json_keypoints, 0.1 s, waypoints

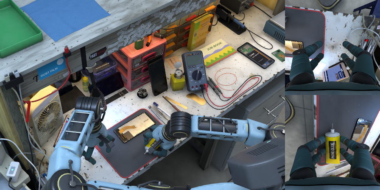R 390 258 28, 22 33 -92, 53 75 40, 31, tips 19 -23 131, 19 24 131, -19 26 131, -19 -26 131. L 291 447 96, -6 -7 -100, -78 63 0, 48, tips 19 32 131, 19 -32 131, -19 -32 132, -19 32 131. Camera -345 278 1158, 65 3 -76, 10 -99 4
{"right": {"points": [362.9, 218.4, 138.4, 376.3, 238.4, 18.1, 403.3, 276.6, 38.2], "thumb": [18.6, -23.3, 131.2], "index": [18.6, 23.9, 130.9], "middle": [-18.6, 26.4, 131.1], "ring": [-18.6, -25.8, 130.9]}, "left": {"points": [297.5, 455.9, 215.4, 264.5, 468.3, 95.8, 317.3, 425.7, 96.1], "thumb": [18.6, 32.2, 131.3], "index": [18.6, -31.8, 131.3], "middle": [-18.6, -32.2, 131.5], "ring": [-18.6, 32.0, 131.2]}}

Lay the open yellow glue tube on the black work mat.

{"right": {"points": [362.6, 218.6, 137.4, 380.3, 244.5, 20.2, 398.9, 270.9, 34.2], "thumb": [18.6, -20.0, 130.2], "index": [18.6, 19.9, 129.9], "middle": [-18.6, 21.8, 130.1], "ring": [-18.6, -21.3, 130.0]}, "left": {"points": [291.3, 450.0, 256.8, 257.1, 462.5, 137.3, 311.0, 418.9, 137.4], "thumb": [18.6, 32.8, 131.3], "index": [18.6, -32.9, 131.3], "middle": [-18.6, -33.4, 131.5], "ring": [-18.6, 33.1, 131.2]}}
